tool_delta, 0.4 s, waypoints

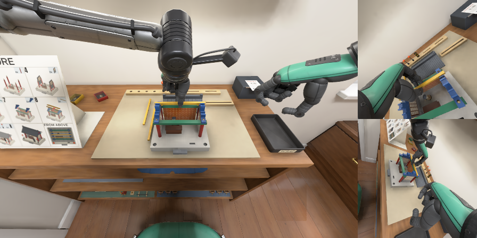R 236 203 221, -1 100 0, -77 -1 64, 17, tips 17 25 107, 17 70 108, 6 44 74, -10 40 66, -21 39 59. L 4 251 316, -2 100 -1, 4 -1 -100, 5, tips 15 -34 124, 24 -54 126, 6 -55 126, -10 -43 56, -22 -42 51. Base. Head 0 33. Camera 390, 0 73 68, 100 0 0

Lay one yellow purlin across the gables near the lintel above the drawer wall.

R500500500500500500501t500500500i500500500m500500500r500500500l500500500 L500500501500500500509t500505500i500494500m500494500r500501501l501500500 B500500500 E500500
